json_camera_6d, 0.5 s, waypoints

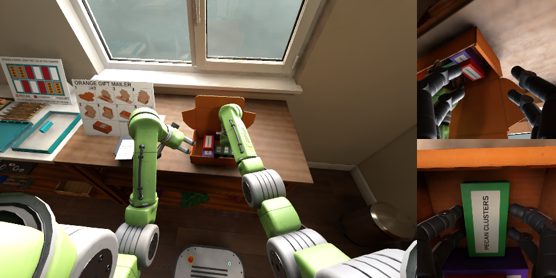R 88 60 834, 0 63 78, -8 78 -62, 59, tips 18 -37 146, 18 38 146, -18 37 146, -18 -37 146. L -108 12 664, 23 19 96, -82 -49 29, 64, tips 18 40 147, 18 -40 147, -18 -39 147, -18 39 147. Base. Head 5 51. Camera 710, 0 -63 -78
{"right": {"position": [0.088, 0.060, 0.834], "rotation": [0.997, 0.060, -0.049, -0.077, 0.777, -0.625], "gripper": 0.059, "thumb": [0.018, -0.037, 0.146], "index": [0.018, 0.038, 0.146], "middle": [-0.018, 0.037, 0.146], "ring": [-0.018, -0.037, 0.146]}, "left": {"position": [-0.108, 0.012, 0.664], "rotation": [-0.518, 0.855, -0.042, -0.824, -0.485, 0.291], "gripper": 0.064, "thumb": [0.018, 0.040, 0.147], "index": [0.018, -0.040, 0.147], "middle": [-0.018, -0.039, 0.147], "ring": [-0.018, 0.039, 0.147]}, "base": [0.000, 0.000, 0.000], "head": [0.090, 0.890]}

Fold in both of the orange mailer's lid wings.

{"right": {"position": [0.091, 0.027, 0.787], "rotation": [0.997, 0.060, -0.049, -0.077, 0.777, -0.625], "gripper": 0.058, "thumb": [0.018, -0.037, 0.146], "index": [0.018, 0.038, 0.146], "middle": [-0.018, 0.037, 0.146], "ring": [-0.018, -0.037, 0.146]}, "left": {"position": [-0.113, -0.034, 0.665], "rotation": [-0.671, 0.742, 0.003, -0.686, -0.622, 0.378], "gripper": 0.041, "thumb": [0.018, 0.029, 0.146], "index": [0.018, -0.031, 0.146], "middle": [-0.018, -0.030, 0.146], "ring": [-0.018, 0.030, 0.146]}, "base": [0.000, 0.000, 0.000], "head": [0.088, 0.889]}
